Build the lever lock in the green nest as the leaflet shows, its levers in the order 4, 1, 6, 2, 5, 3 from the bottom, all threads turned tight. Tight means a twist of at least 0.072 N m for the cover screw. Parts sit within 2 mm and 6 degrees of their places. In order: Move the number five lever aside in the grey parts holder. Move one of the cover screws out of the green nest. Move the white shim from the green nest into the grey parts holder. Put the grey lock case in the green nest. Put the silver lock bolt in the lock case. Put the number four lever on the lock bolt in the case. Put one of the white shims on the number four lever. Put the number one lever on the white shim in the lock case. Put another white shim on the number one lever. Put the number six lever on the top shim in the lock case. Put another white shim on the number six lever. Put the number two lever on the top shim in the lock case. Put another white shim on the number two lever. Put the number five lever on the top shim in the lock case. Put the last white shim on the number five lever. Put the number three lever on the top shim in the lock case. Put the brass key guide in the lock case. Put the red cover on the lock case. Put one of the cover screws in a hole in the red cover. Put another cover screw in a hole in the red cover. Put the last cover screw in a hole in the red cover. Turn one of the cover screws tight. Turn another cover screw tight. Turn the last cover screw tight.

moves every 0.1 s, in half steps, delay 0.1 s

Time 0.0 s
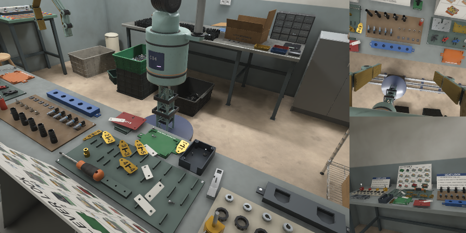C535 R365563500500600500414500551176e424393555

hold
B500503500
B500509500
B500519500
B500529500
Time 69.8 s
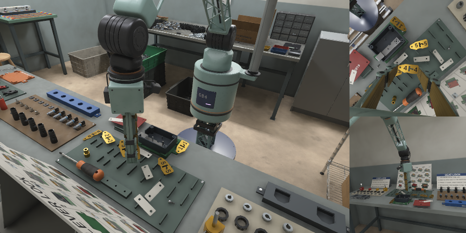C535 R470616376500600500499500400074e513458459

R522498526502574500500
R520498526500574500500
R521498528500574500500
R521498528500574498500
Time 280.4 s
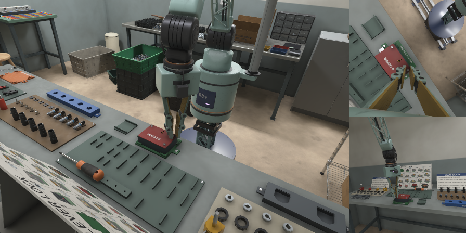C535 R502618400500600500590500544015e530443470

R500500500500418500500
R500500500500416500500
R500500500500416500500
R500500500500418500500
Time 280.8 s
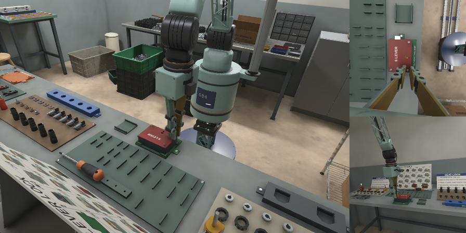C535 R502618400500600500547500588015e530442470

R500500500500418500500
R500500500502418500500
R500500500502418500500
R500500500500418500500
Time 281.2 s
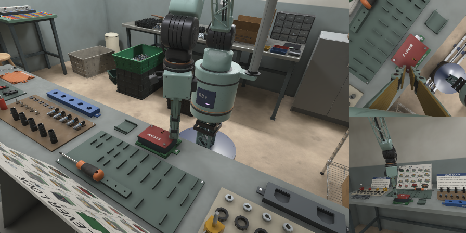C535 R502618400500600500495500600015e530443470

R500500500500418500500
R500500500500418500500
R500502500500418500500
R500500502500416500500
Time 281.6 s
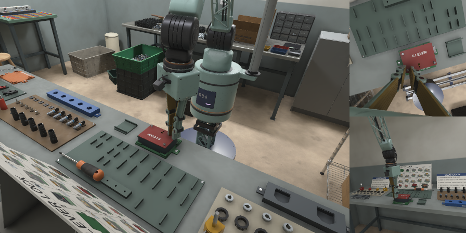C535 R502618400500600500432500573015e530443470

R500500500500416500500
R500500500500418500500
R500500500500418500500
R500500500500418500500
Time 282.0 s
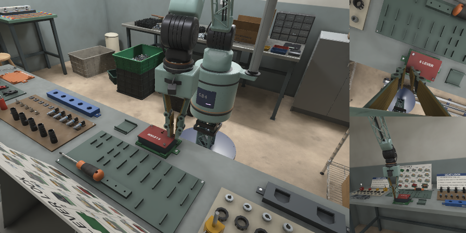C535 R502618400500600500402500519015e530442470

R500500500500418500500
R500500500500418500500
R500500500500418500500
R500500500500418500500
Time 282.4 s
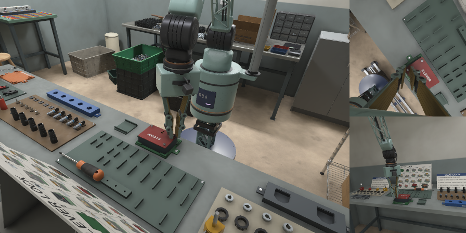C535 R502618400500600500409500459015e530442470

R500500500500418500500
R500500500500416500500
R500502500500418500500
R500502500500418500500
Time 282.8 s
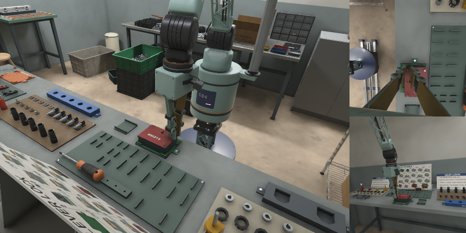C535 R502618400500600500450500413015e529443470

R500504500500422500486
R500504500500472500500
R500504498500536500500
R500504500500574500500
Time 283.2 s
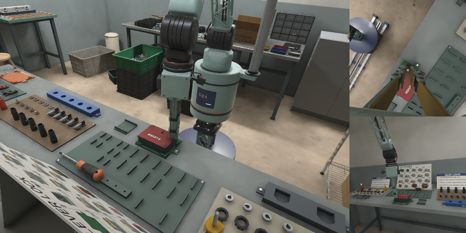C535 R502618400500600500482500402010e530443470

R500502500500582500500
R500502500500582500500
R500502500500582500500
R500502500500582500500
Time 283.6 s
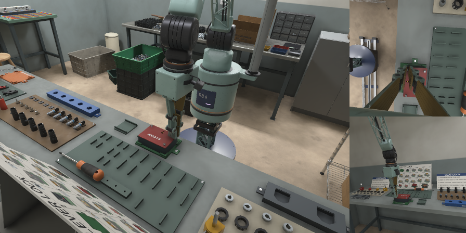C535 R502618400500600500430500429008e530443470

R500502500500582500500
R500502500500582500500
R500502500500580500500
R500502500500580500500
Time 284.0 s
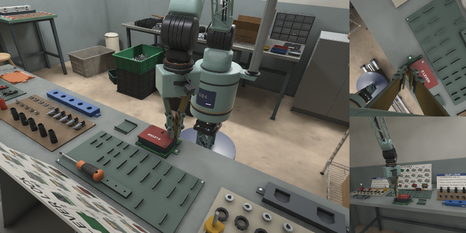C535 R502618400500600500402500481008e530443470

R500502500500582500500
R500502500500582500500
R500502500500580500500
R500502500500580500500
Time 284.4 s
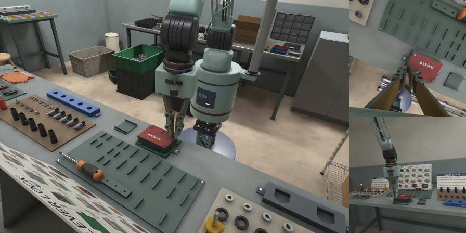C535 R502618400500600500406500534007e530443470

R500502500500580500500
R500502500500580500500
R500502500500580500500
R500502500500580500500
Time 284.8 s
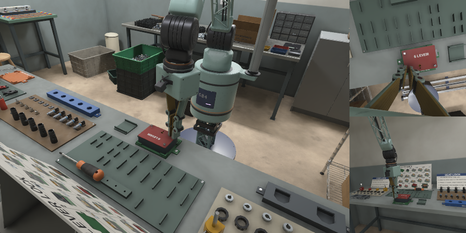C535 R502618400500600500448500585007e530443470

R500502500500580500500
R500502500500580500500
R500502500500580500500
R500502500500580500500
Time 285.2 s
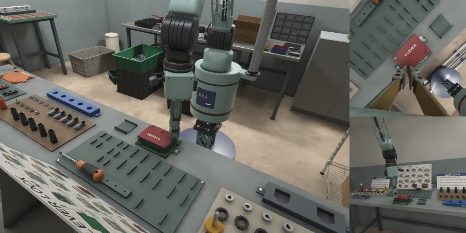C535 R502618400500600500505500600007e530443470

R500502500500582500500
R500502500500580500500
R500502500500580500500
R500502500500578500500
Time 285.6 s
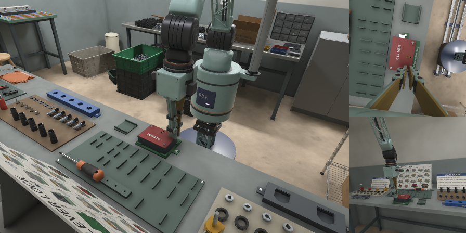C535 R502618400500600500555500583007e530443470

R500502500500554500500
R500502500500522500500
hold
hold
